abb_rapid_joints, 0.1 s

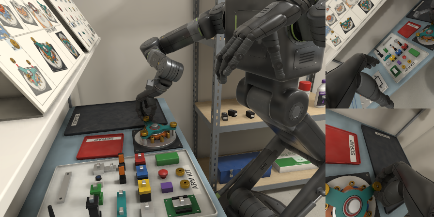R joints 65 39 -89 122 36 -115 133, 384 -192 794, -1 -1 -100, 58 -82 0, 14, tips 13 31 123, 24 64 126, 4 56 122, -10 43 56, -22 42 51. L joints 62 89 -27 144 96 -77 33, 301 262 1053, -1 0 -100, -91 41 1, 96, tips 15 12 123, 21 -106 124, 4 -106 125, -13 -107 122, -28 -104 102. Torso joints 261. Base. Camera 648 648 1185, -34 -86 -38, -92 38 -4
T_ROB_R: MoveAbsJ [65.1,38.6,-88.9,122.3,36.5,-115.4,133.1], vmax, fine, tool0;
T_ROB_R: g_MoveTo 13.6;
T_ROB_R: Set_thumb [12.9,31.3,123.2];
T_ROB_R: Set_index [24.1,63.7,125.8];
T_ROB_R: Set_middle [4.5,56.2,122.4];
T_ROB_R: Set_ring [-10.3,43.2,56.0];
T_ROB_R: Set_little [-22.1,41.8,50.9];
T_ROB_L: MoveAbsJ [62.2,89.3,-27.2,143.8,95.7,-77.4,33.4], vmax, fine, tool0;
T_ROB_L: g_MoveTo 96.0;
T_ROB_L: Set_thumb [15.0,12.0,123.1];
T_ROB_L: Set_index [21.1,-105.7,124.2];
T_ROB_L: Set_middle [4.0,-106.2,125.3];
T_ROB_L: Set_ring [-12.5,-106.9,121.5];
T_ROB_L: Set_little [-28.1,-104.4,102.2];
Set_torso [260.6];
Set_base [0.0,0.0,0.0];

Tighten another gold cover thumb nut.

T_ROB_R: MoveAbsJ [65.1,38.3,-88.6,121.8,36.6,-115.2,133.2], vmax, fine, tool0;
T_ROB_R: g_MoveTo 0.0;
T_ROB_R: Set_thumb [22.9,55.9,113.2];
T_ROB_R: Set_index [21.2,46.6,119.3];
T_ROB_R: Set_middle [4.8,50.7,119.4];
T_ROB_R: Set_ring [-10.7,42.8,55.6];
T_ROB_R: Set_little [-21.4,40.9,51.6];
T_ROB_L: MoveAbsJ [62.2,89.4,-27.3,143.7,95.6,-77.3,33.3], vmax, fine, tool0;
Set_base [-0.1,-0.1,0.0];
